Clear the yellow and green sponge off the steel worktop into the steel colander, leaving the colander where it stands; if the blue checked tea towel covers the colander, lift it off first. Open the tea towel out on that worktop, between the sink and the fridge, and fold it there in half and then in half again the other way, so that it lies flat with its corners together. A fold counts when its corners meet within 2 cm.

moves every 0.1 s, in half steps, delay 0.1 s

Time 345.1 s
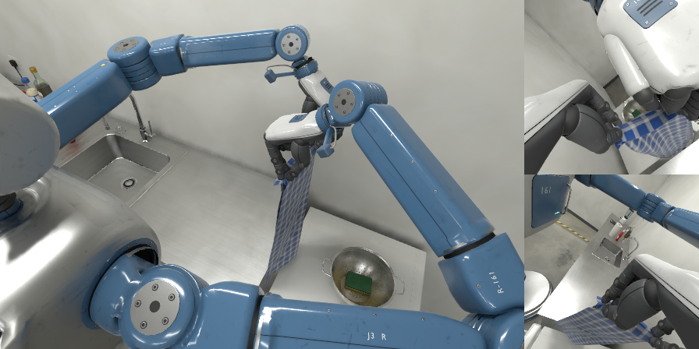C546 R516637383499600500417499555000t519546676i532564676m504566676r486561579l469560572e581605271 L543635413500600499417501555000t525452676i533431678m508434676r486439580l469440572e413597446

hold
hold
hold
hold
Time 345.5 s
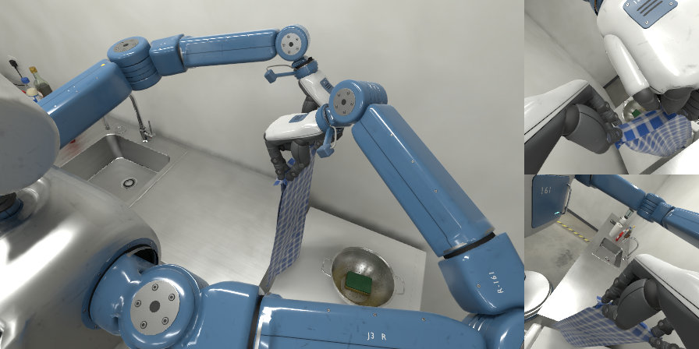C546 R516637383499600500417499555000t519546676i532564676m504566676r486561579l469560572e581605271 L543635413500600499417501555000t525452676i533431678m508434676r486439580l469440572e413597446

R480500509 L482500511
R465504520 L465504522
R449506530e504486546 L450506534e463510524
R442508537e504482550 L442506541
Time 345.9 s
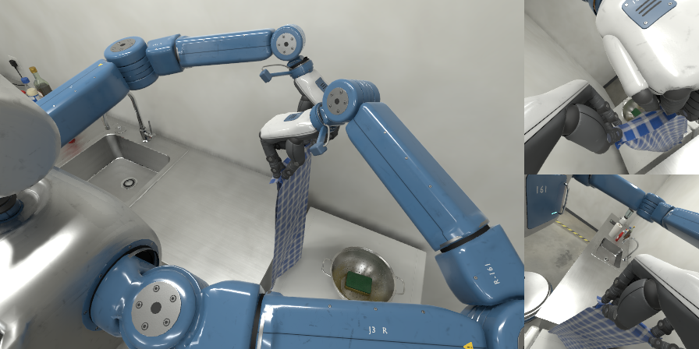C546 R513638385499600500417499556000t519546676i532564676m504565676r486561579l469560572e581604275 L539636416501600499417501555000t525452676i533431678m508434676r486439580l469440572e410597448

R438508539 L440506541
R440510537 L440510539
R441512533 L444512537
R441514533 L444514537e457516520
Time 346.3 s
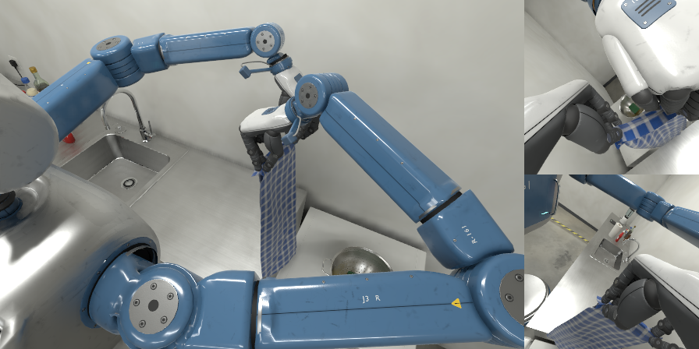C546 R500640394500600499417500555000t519546676i532564676m504565676r486561579l469560572e582600287 L527638424501600499417501555000t525452676i533431678m508434676r486439580l469440572e398599454

R438518537 L440518541e451516520
R432522541e493488572 L434520545e447524523
R428526543e492492576 L430524547e445528521
R426528546e488494579 L428528549e443526521
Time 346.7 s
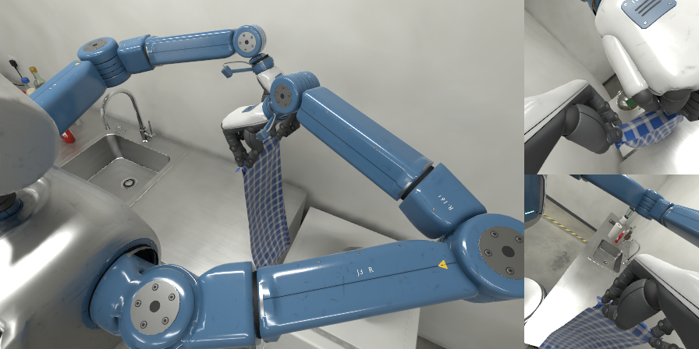C546 R488645402500600499417500556000t519546676i532564676m504565676r486561579l469560572e581598301 L515642432501600499417501555000t525452676i533431678m508434676r486439580l469440572e385603459

R428532543e486498579 L430532547e445528517
R430534541e484500577 L432534545e447530515
R432536539e482502577 L434534543e446530511
R434538539e478506579 L434538543e446532511
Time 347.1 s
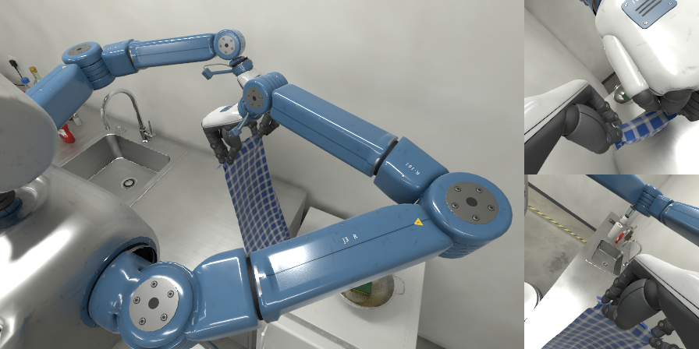C546 R474652412500600499417501555000t519546676i532564676m504566676r486561579l469560572e577595318 L500649442501600499417501555000t525452676i533431678m508434676r486439580l469440572e371608463

R434542539e476508579 L434542543e446532507
R432546541e476514577 L434546543e448534506
R432550541e472516577 L436550543e450536504
R436554539e468518576 L436552543e452536502
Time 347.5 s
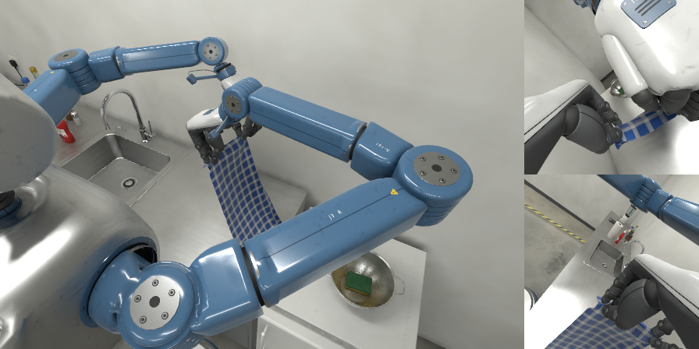C546 R459663422500600499417501556000t519546676i532564676m504565676r486561579l469560572e570596339 L486660452501600499417501555000t525452676i533431678m508434676r486439580l469440572e354616464

R436554537e467520572 L438554541e452536498
R438558535e463526572 L440556539e458534496
R440558535e463528568 L442558539e458534494
R442558535e461532566 L442558539e460534494
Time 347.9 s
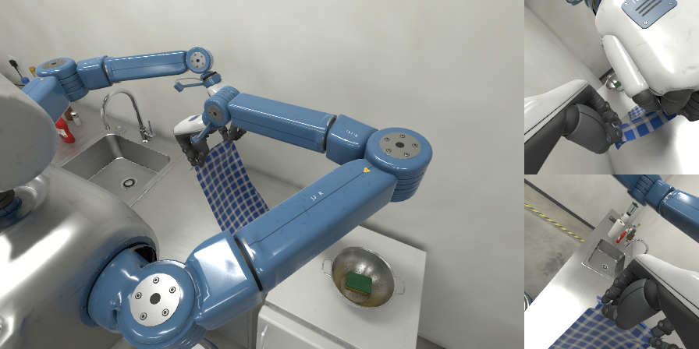C546 R448673429500600499417501555000t519546676i532564676m504566676r486561579l469560572e564598351 L474671460501600499417501555000t525452676i533431678m508434676r486439580l469440572e345621464

R440558535e459536564 L442558537e460534492
R440560535e457538562 L444558537e464532492
R442560535502500502500e457540560 L444560537e464532492
R444560535e455540556 L446560537e470530491
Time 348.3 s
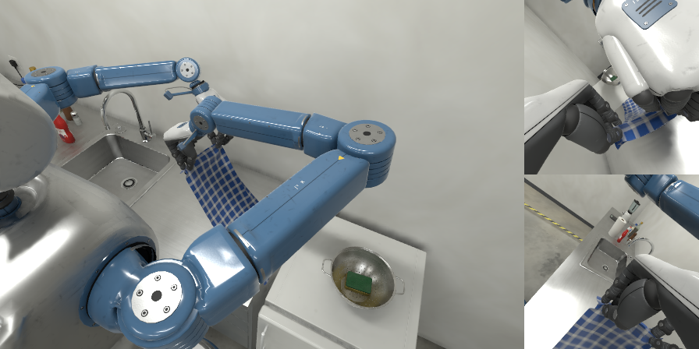C546 R434687438500600499417501555000t519546676i532564676m504565676r486561579l469560572e552606368 L461685469501600499417501555000t525452676i533431678m508434676r486439580l469440572e332629462

R443562533e454544552 L446560537e474532491
R445564531e454546550 L448562535e474528491
R449562530e452548546 L451562532
R453560526e458546540 L455560528502502500500
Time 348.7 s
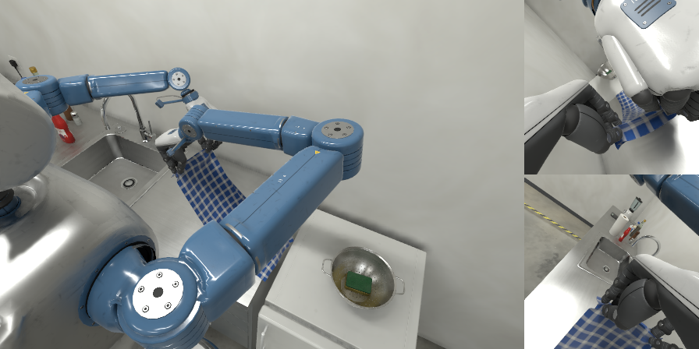C546 R424699445500600499417501555000t519546676i532564676m504565676r486561579l469560572e544611376 L451697475501600499417501555000t525452676i533431678m508434676r486439580l469440572e325633460

R457560524e460548534 L459558526e496520496
R459560524e459548532 L461558526e492526492
R461562522e459550528 L463560524e490532490
R463562520e459550526 L463562524e494532492
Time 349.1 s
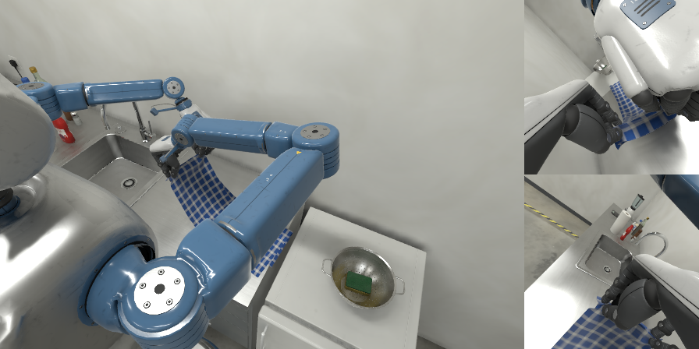C546 R415712451500600499417501555000t519546676i532564676m504565676r486561579l469560572e535620384 L442710482501600499417501556000t525452676i533431678m508434676r486439580l469440572e320638458

R463562522e457550524 L465560524e496528492
R463562522502502502500e457550522 L465562524e498528492
R463562520e455550520 L465562522e502528494
R465564520e453552518 L465562522e502528494
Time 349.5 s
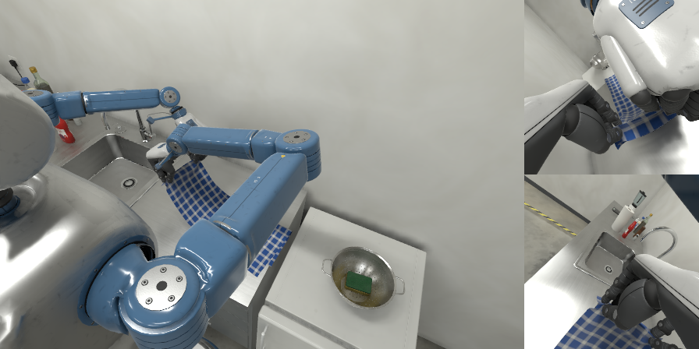C546 R406727457500600499417501556000t519546676i532564676m504565676r486561579l469560572e524631391 L433725488501600499417501556000t525452676i533431678m508434676r486439580l469440572e316645455

R463564520e451552518 L465562522e504528494
R463564520e451552516 L465562522e506528494
R463562520e449550514 L465562522
R465560520e450550510 L467556522
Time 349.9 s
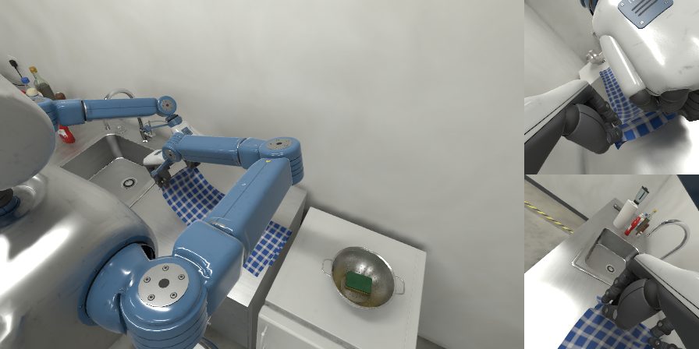C546 R400739462500600499417501556000t519546676i532564676m504565676r486561579l469560572e516638393 L426737492501600499417501556000t525452676i533431678m508434676r486439580l469440572e315649454

R473548515e456544508 L473546515
R480536507e466534506 L482532511
R490518502e480518503 L492516504
hold
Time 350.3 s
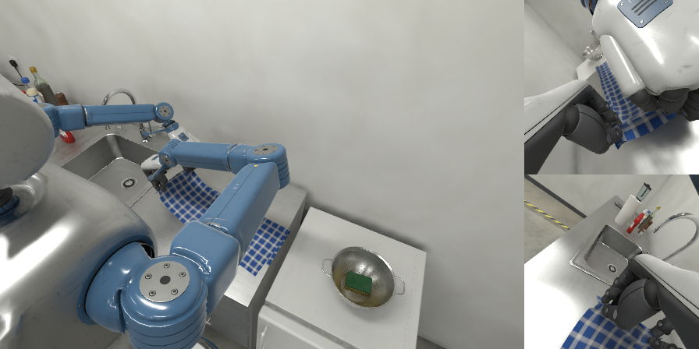C546 R394748465500600499417501556000t519546676i532564676m504565676r486561579l469560572e508646395 L421746496501600499417502556000t525452676i533431678m508434676r486439580l469440572e315653452

hold
hold
hold
hold
hold
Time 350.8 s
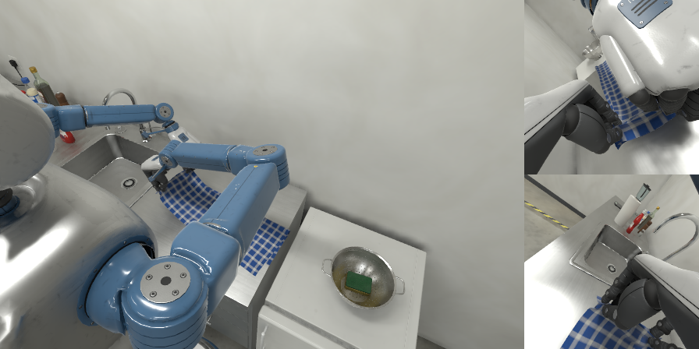C546 R394749465500600500417500556000t519546676i532564676m504565676r486561579l469560572e507646395 L421746496501600499417501556000t525452676i533431678m508434676r486439580l469440572e315653452

R492512500e488532495 L494510502
R484526505e477560489 L486524507
R480540507e467574488 L480536509
R477544511502500500500e461574486 L478542511
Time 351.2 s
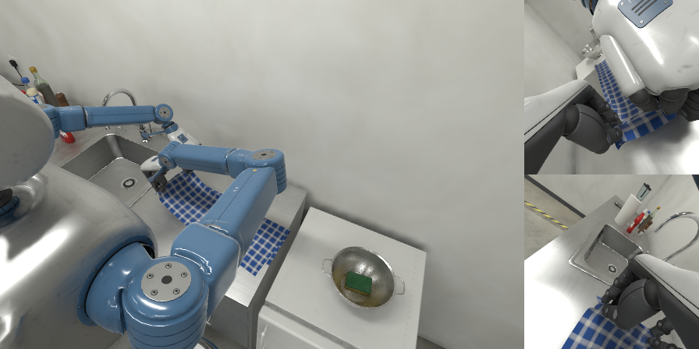C546 R392752467499600499417500556000t519546676i532564676m504565676r486561579l469560572e504655394 L419750497501600500417501556000t525452676i533431678m508434676r486439580l469440572e316655452

R477546511e457576484 L478544511
R478544511e455572482 L480542511
R482540509e459566480 L484536509
R486534505e461560480 L486530507
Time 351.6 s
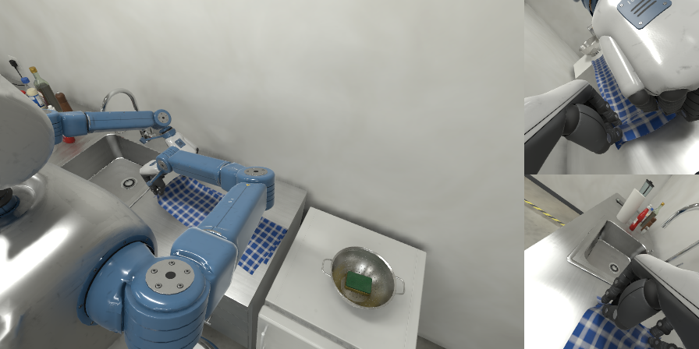C546 R387762470499600499417500555000t519546676i532564676m504565676r486561579l469560572e496669390 L414760500501600499417501556000t525452676i533431678m508434676r486439580l469440572e318659451

R490530502e465556478 L490524504
R492526502e467550480 L492524502
R492526502e469536485 L494524502
R494524502 L494520502
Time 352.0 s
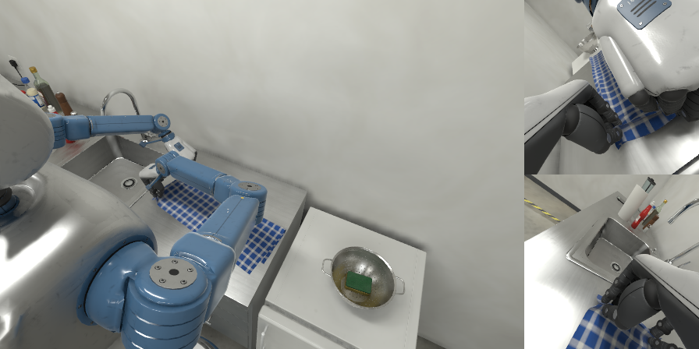C546 R385767471499600499417500556000t519546676i532564676m504565676r486561579l469560572e492677387 L412765502501600499417501556000t525452676i533431678m508434676r486439580l469440572e319661450

R498514500 L498510500
Rt505530490 L498506500t500470490
R504506494t504520494i500501500m504499497r500499502l501499502 L494506502t499481494i499505498m500501497r500501502l501501502
R508506492t503501499i502519503m504517501r500498505l501498504 L490504504t497501499i501484502m500483501r500505505l502503507
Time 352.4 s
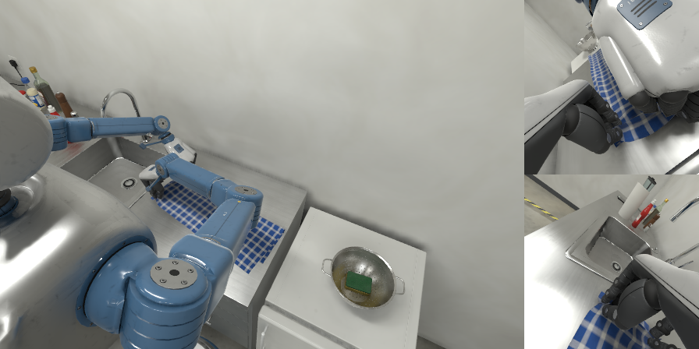C546 R384770472500600500417500556000t519546676i532564676m504565676r486561579l469560572e490679386 L411768502501600500417501556000t525452676i533431678m509434677r486439580l469440572e320663450

R508506492t502487501i502534502m503531502r500497511l501497510 L486504507t497516501i501472501m500468501r500503512l501503508
R508504492t502482501i502532501m502533502r500498507l501498506e497518488 L488504507t497520501i501473500m500470501r500502510
R504504494t501481502i500525499l500499503e489524486 L492504502t498520502i499477499m500474501r500500507
R500504496t501486501i500512499m501508500r500500503l500500502e483522489 L494502498t499514501i499480498m500486500r500500503l500500502
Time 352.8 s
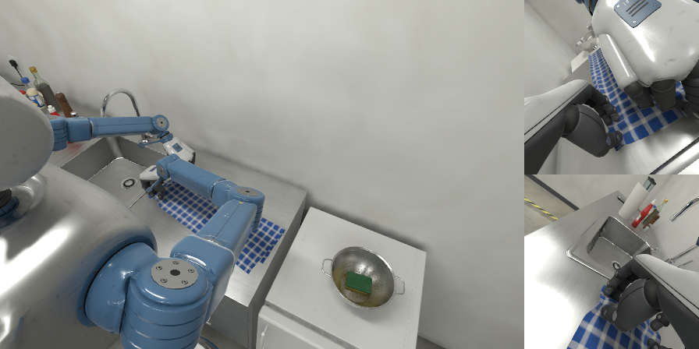C546 R385770471499600500417499556033t521539676i534592678m508594677r486558589l470556580e491681385 L409768504501600499417501556032t522461676i534410678m509406677r486443590l470444580e320663450

R498504498t501490501i500503500 L492502500t499512501i499485498m500490500r500500502l500500502
R498504500r500500503 L490504502i500495500l500500502
R498506502i500498501r500500503l501500502 L492504502t499500500i501498501m500496500l501501503
R496506500t502497501 L492502502t501484498i500506501m500506499r500500498l501500500
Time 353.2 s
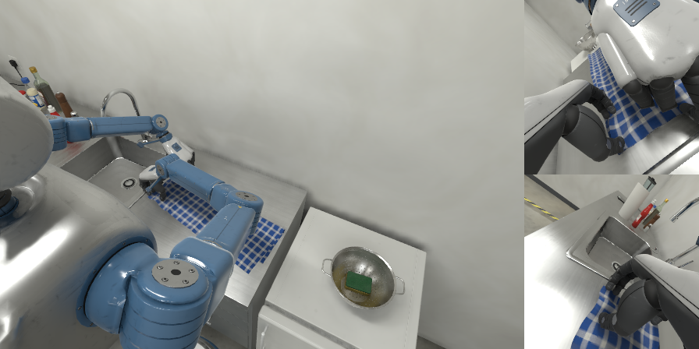C546 R384770472500600500417500555053t520528676i534602678m509602677r486557592l469556582e489683384 L408768505501600500417501556058t522470676i533391676m509391677r486443593l469444582e320663450

R498506500t502500501i500499500 L492502502t502472494i500512499m500513498r500500496l501499497
R498506500t502502501l500499501 L492502502t503466491i499516498m500517497r500500496l501499496
R496506500t502505500 L494500500i499512498m500513497r500500496l501499496
R496506500t502507500 L494498500t500492498m500507499r500500496l501499497
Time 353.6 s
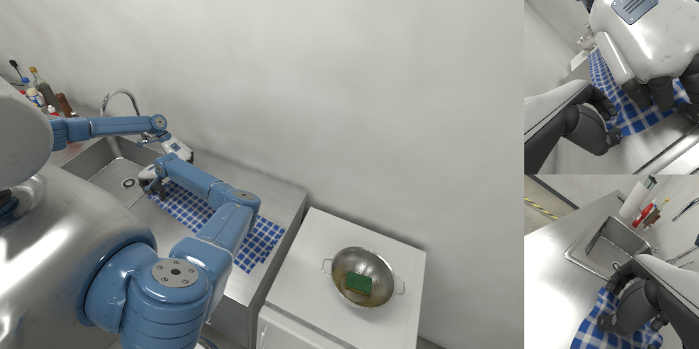C546 R383770473500600500417500556056t521524677i534601678m509602677r486557594l470556584e487683385 L407768506501600500417501556021t523444671i533402676m509402675r486443590l470443580e319663450

R496506500t502508500 L494498500t499505504i500501501m500501501r500500496l500499497
R496506500t502507500 L494498500t498512506i501498502m500498503r500499496l500499497
R496506498t501506499 L494498500t498512505m500497502r499499496l500499497
R498506498t501505499 L494498500t499508503m500499501r499499496l500499497
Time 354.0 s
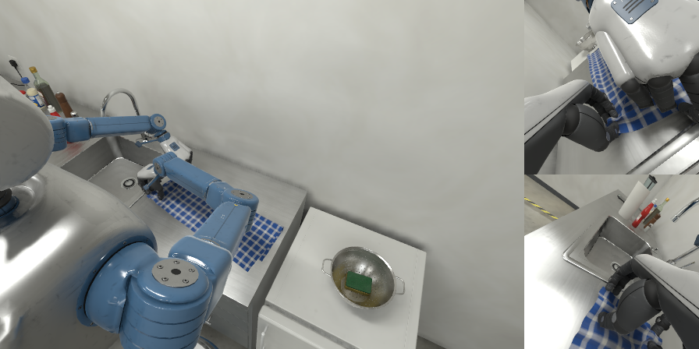C546 R382770473500600499417500556051t522529677i534601678m509602677r486557594l470555585e485682385 L405768506501600500417501556013t523441672i533406677m509407675r486443586l470442577e319663450

R500506498t501504499 L494500500t499505502l500499497
Rt500503500 L494500502t499505502i500499500m500500501r500498499l500500499
Rt500502500 Lm500499501r500499501l501501502
R502502496 Lt500505502r500500504l501502504
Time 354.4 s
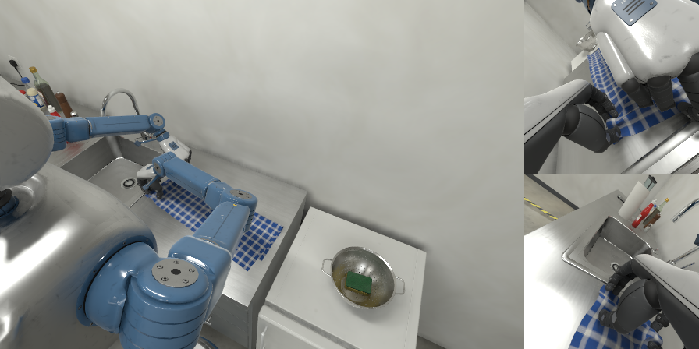C546 R381770474500600500417500556046t522534676i534601678m509602677r486557594l470555585e485682385 L404768507501600500417501556023t522449675i533404677m509405677r486441582l469441573e319663450

R502490496t500501500 Li500499500r500501505l501502505
R502476498t499500500 Lt500504501r500501504l500501504
R504462498t499499500 Lr500501504l500501504
R504456494t499498500 L498502496
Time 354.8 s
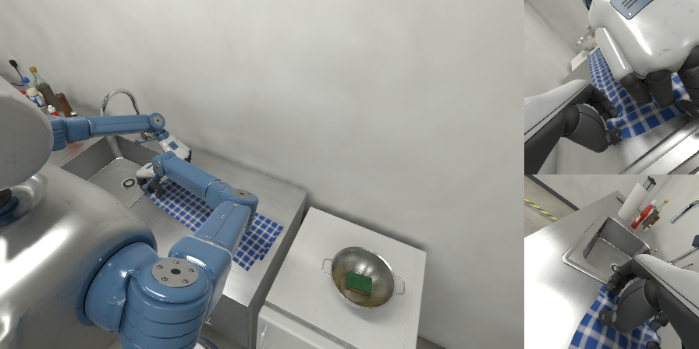C546 R381768474500600500417500556046t522534676i534601678m509602677r486557594l470555585e486682385 L404768508501600500417501556025t522450676i533403677m509404677r486442587l470443578e319663450

R510454490t500498500 Lm500499500r500500503l501501502
R517454481t500498500 Lt500504501l501500502
R531450473e546482498
R542450462e560480493 L500502496r500500501
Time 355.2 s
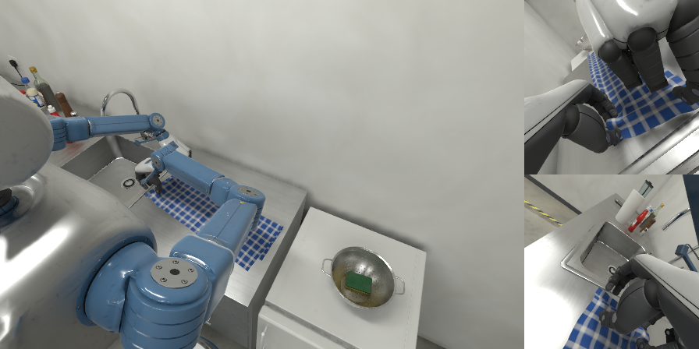C546 R383759472499600501417499556048t521532676i534601678m509602677r486557594l470555585e492679386 L404768508501600500417501556026t522451675i533403677m509404677r486442590l470444582e319663450

R548452458e562482489
R544456460
R535466470 Lr500500501
R523478479 Ll500500501
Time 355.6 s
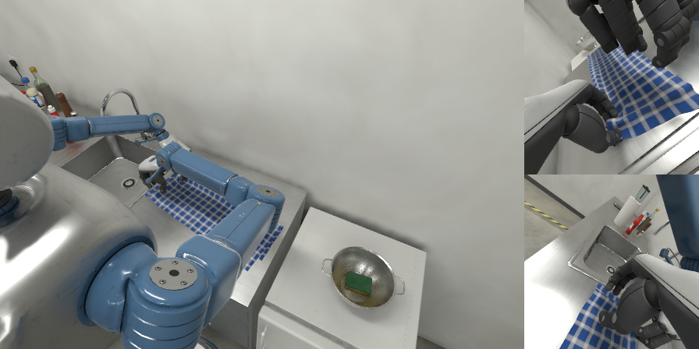C546 R393747464499600502417498556048t521532676i534601678m509602677r486557594l470555585e508675382 L404768507501600500417501556027t522451676i533403677m509403677r486442591l470444582e319663450

R509488488
R504496494
hold
hold
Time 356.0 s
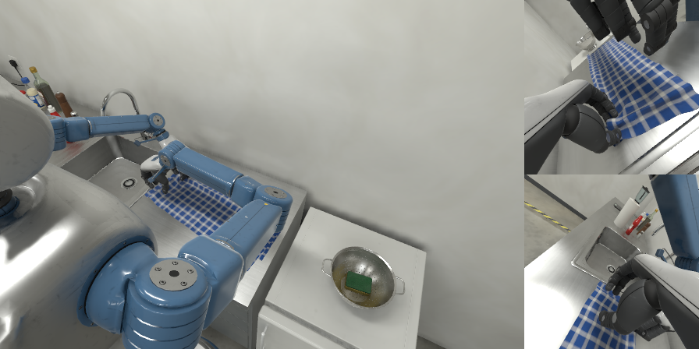C546 R395746462499600501417499556048t521532676i534601678m509602677r486557594l470555585e510675382 L404768507501600500417501556027t522451676i533403677m509403677r486442592l469444583e319663450

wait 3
R502498498
hold
hold
R500496498
hold
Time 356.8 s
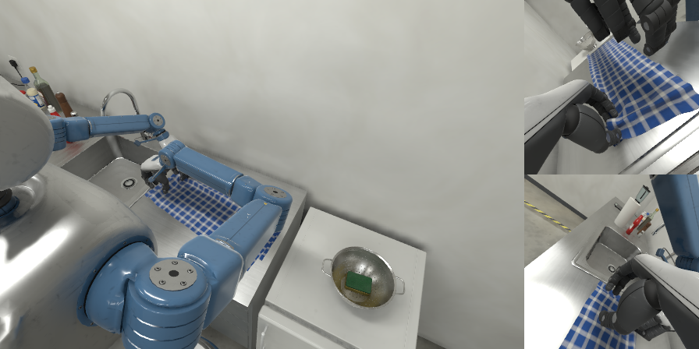C546 R395746462499600500417499556048t521532676i534601678m509602677r486557594l470555585e510675382 L404768507501600500417501556027t522451676i533403677m509403677r486442592l469444583e319663450

R508498492
R521500481
R541500468
R558500453
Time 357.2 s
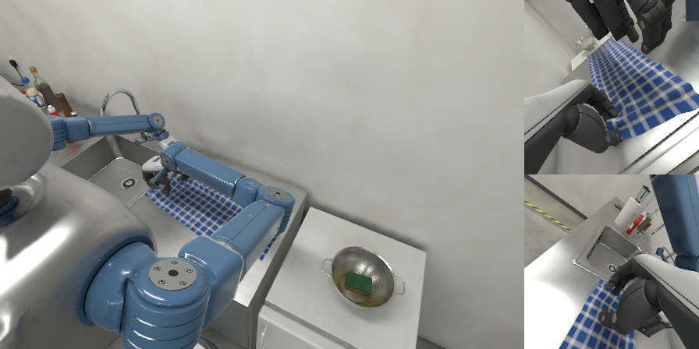C546 R398746460500600500417499556048t521532676i534601678m509602677r486557594l470555585e512675381 L404768508501600500417501556027t522451676i533403677m509403677r486442592l469444583e319663450

R571500443500502500500e570500457
R577502436e576498448
R581502434e575496444
R581504434e573494440
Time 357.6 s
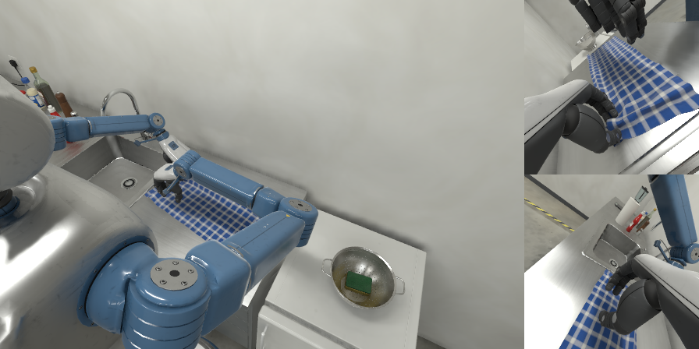C546 R413746448499600502418498557048t521532676i534601678m509602677r486557594l470555585e527676371 L404768507501600500417501556027t522452676i533403677m509403677r486442592l469444583e319663450

R583504434e571492439
R583504434496502500500e569490435
R583502434e567486433
R583502434e563482431
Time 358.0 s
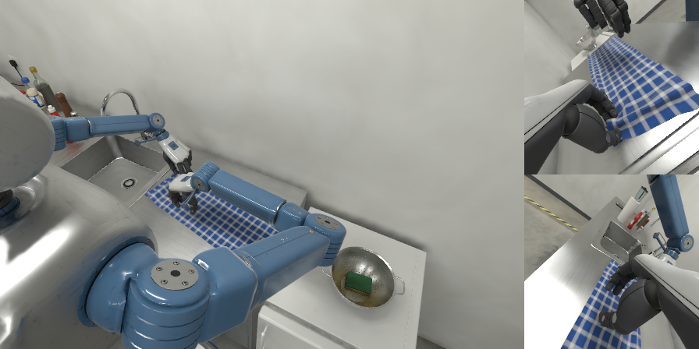C546 R431746435499600501418498557048t521532676i534601678m509602677r486557594l470555585e543675356 L404768507501600500417501556027t522452676i533403677m509403677r486442592l469444583e319663450

R583504432498500498500e561480427
R583504432e559476425
R583504434e554474423
R583502434498502500500e552470421
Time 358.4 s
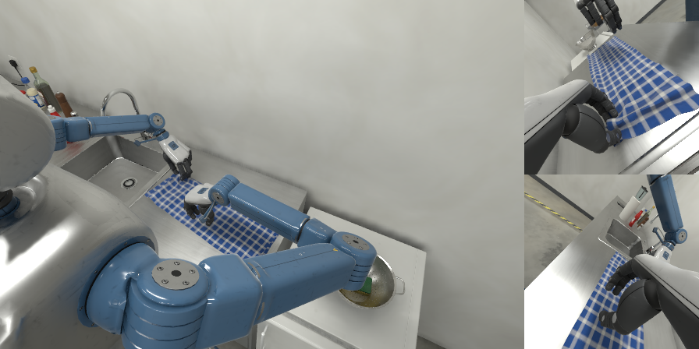C546 R448747421499600502418498558048t521532676i534601678m509602677r486557594l470555585e557671339 L404768507501600500417501556027t522452676i533403677m509403677r486442592l469444583e319663450

R583504434
R583504434
R579510438
R571518445
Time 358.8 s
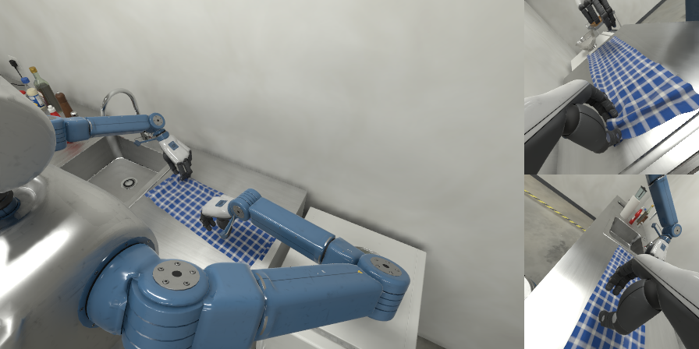C546 R466748408499600502419498558048t521532676i534601678m509602677r486557594l470555585e569665320 L404768507501600500417501556027t522452676i533403677m509403677r486442592l469444583e319663450

R562524453
R556530459
R550534466
R547540470
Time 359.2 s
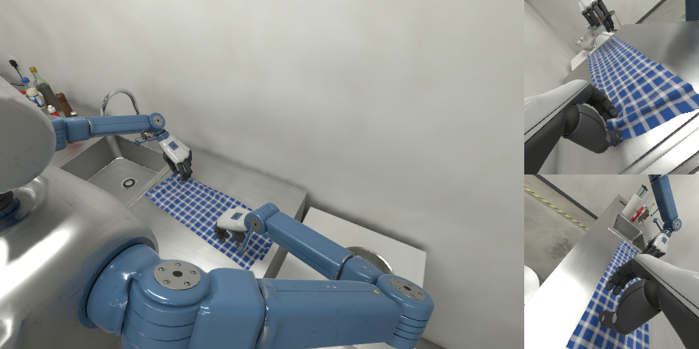C546 R479753398499600501419498558048t521532676i534601678m509602677r486557594l470555585e574660305 L404768507501600500417501556028t522452676i533403677m509403677r486442592l469444583e319663450

R539536474
R531528479
R519518485
Re500496506
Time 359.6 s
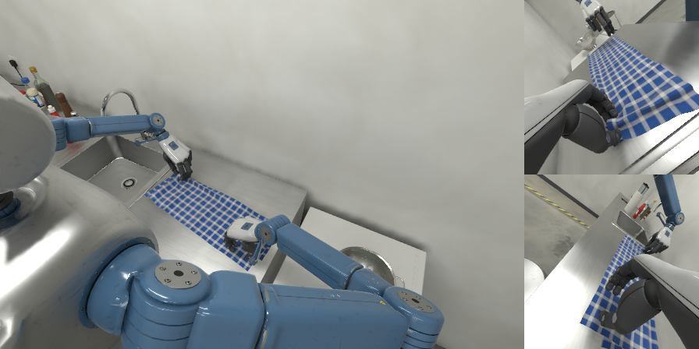C546 R487760393499600501419499558048t521532676i534601678m509602677r486557594l470555585e575659298 L404768507501600500417501556028t522452676i533403677m509403677r486442592l469444583e319663450

R500500498
hold
hold
hold
hold
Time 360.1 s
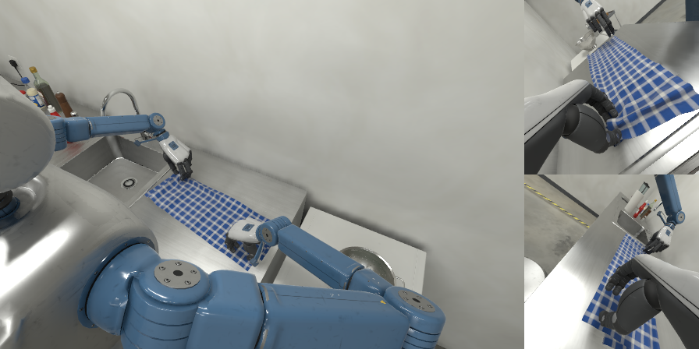C546 R487761393499600501419499558048t521532676i534601678m509602677r486557594l470555585e575658297 L404768507501600500417501556028t522452676i533403677m509403677r486442592l469444583e319663450

R496498498
hold
hold
hold
R498512498
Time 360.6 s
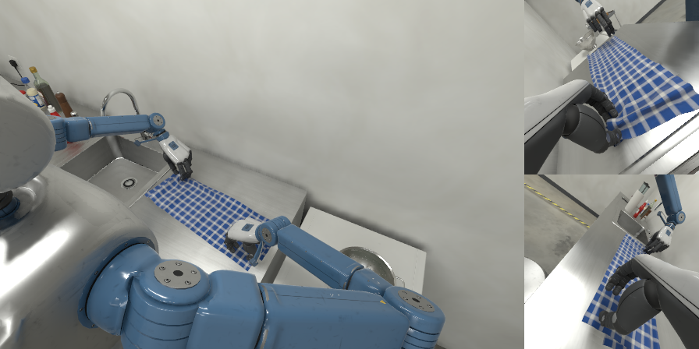C546 R487761393499600500419499558048t521532676i534601678m509602677r486557594l470555585e575658297 L404768507501600500417501556028t522452676i533403677m509403677r486442592l469444583e319663450

R498526496
R498532496
R498528498
R500524498
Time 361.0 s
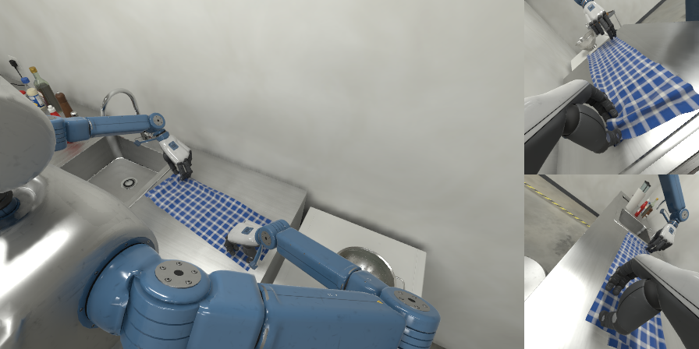C546 R487766393499600500419499558048t521532676i534601678m509602677r486557594l470555585e574660298 L404768507501600500417501556028t522452676i533403677m509403677r486442592l469444583e319663450

R500520498
R498518498
R498518498
hold
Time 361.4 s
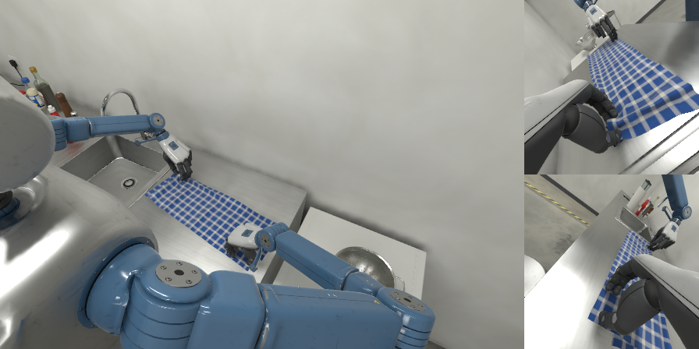C546 R487770393499600500419499558049t521531676i534601678m509602677r486557594l470555585e573662299 L404768507501600500417501556028t522452676i533403677m509403677r486442592l469444583e319663450

R500516496i500498500
R500516498t500503501i500495500m500496501
R498514498
R498516498t500499500i500494500m500496500
